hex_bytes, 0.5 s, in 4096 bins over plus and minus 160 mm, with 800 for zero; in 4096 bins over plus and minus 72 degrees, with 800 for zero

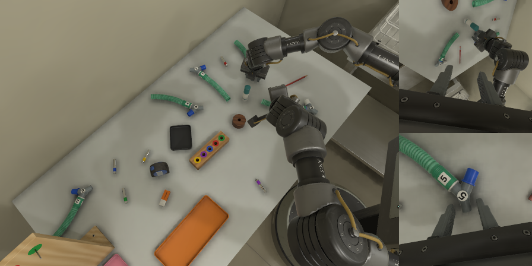R 232 1051 754, 10 97 24, 92 0 -40, 42. L 237 762 457, 16 75 64, -25 -59 76, 48. Base. Camera 1076, -1 91 41, 100 1 0

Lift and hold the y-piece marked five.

7E37FB85A7FA800800FFF8008008008008008008F6800800800
